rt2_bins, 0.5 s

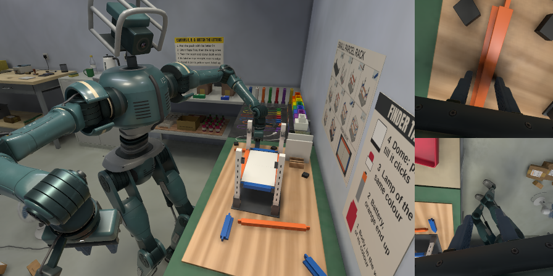R 423 -442 238, -27 23 -94, -74 -67 5, 41. L 361 458 30, 0 0 -100, 44 -90 0, 41. Base. Camera 799 -570 645, -54 72 -45, 81 59 -3

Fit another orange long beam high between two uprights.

0 128 128 128 128 128 128 160 128 128 122 128 128 128 161 128 128 128
